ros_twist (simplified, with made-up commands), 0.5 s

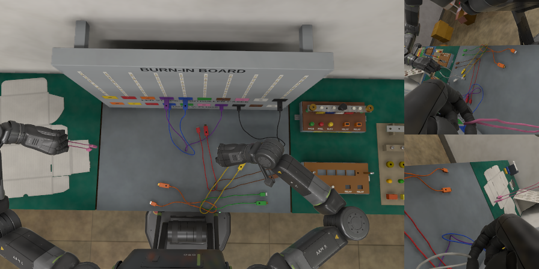R 379 -159 200, 32 11 -94, -34 94 0, 0, tips 17 42 105, 20 51 106, 7 45 62, -10 43 56, -22 42 51. L 408 376 318, 29 -17 -94, 50 87 0, 0, tips 16 -42 107, 19 -51 108, 7 -45 63, -10 -43 56, -22 -42 51. Base. Camera 308 -67 1275, 13 -1 -99, 1 -100 1

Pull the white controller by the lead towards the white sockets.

right_twist: {linear: {x: -0.055, y: 0.174, z: -0.164}, angular: {x: 0.00, y: 0.00, z: 0.00}}
right_gripper: {position: 0.000}
right_thumb: {thumb_x: 0.000, thumb_y: 0.000, thumb_z: 0.000}
right_index: {index_x: 0.000, index_y: 0.000, index_z: 0.000}
right_middle: {middle_x: 0.000, middle_y: 0.000, middle_z: 0.000}
right_ring: {ring_x: 0.000, ring_y: 0.000, ring_z: 0.000}
right_little: {little_x: 0.000, little_y: 0.000, little_z: 0.000}
left_twist: {linear: {x: 0.000, y: 0.001, z: 0.000}, angular: {x: 0.00, y: 0.00, z: 0.00}}
left_gripper: {position: 0.000}
left_thumb: {thumb_x: 0.000, thumb_y: 0.000, thumb_z: 0.000}
left_index: {index_x: 0.000, index_y: 0.000, index_z: 0.000}
left_middle: {middle_x: 0.000, middle_y: 0.000, middle_z: 0.000}
left_ring: {ring_x: 0.000, ring_y: 0.000, ring_z: 0.000}
left_little: {little_x: 0.000, little_y: 0.000, little_z: 0.000}
cmd_vel: {linear: {x: 0.000, y: 0.000}, angular: {z: 0.000}}
